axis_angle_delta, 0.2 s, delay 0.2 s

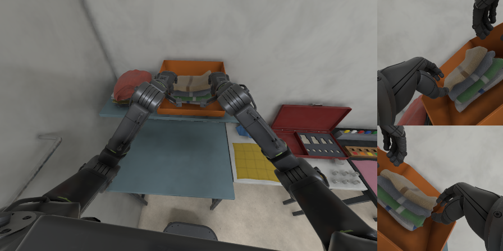R 614 -25 1274, 58 13 -80, 78 18 60, 26, tips 12 20 104, 18 58 105, 3 59 105, -11 59 102, -23 61 92. L 604 130 1272, 60 -5 -80, -80 7 -60, 26, tips 12 -20 105, 18 -58 105, 3 -58 105, -10 -59 102, -23 -61 92. Base. Head 7 50. Camera 131 10 1606, 63 8 -77, 12 -99 0

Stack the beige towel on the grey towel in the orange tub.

right position: -3.5 -1.5 3.1; rotation: 0.21 -0.96 -0.19 8.5; gripper: 2.6; thumb: 0.0 0.1 0.0; index: 0.0 -0.1 0.0; middle: 0.0 0.0 0.0; little: 0.0 0.0 0.0
left position: -3.6 1.9 3.2; rotation: -0.07 -0.98 0.19 8.7; gripper: 2.6; thumb: 0.0 0.0 0.0; index: 0.0 0.0 0.0; middle: 0.0 0.0 0.0; ring: 0.0 0.0 0.0; little: 0.0 0.0 0.0
head: 0.0 -0.1
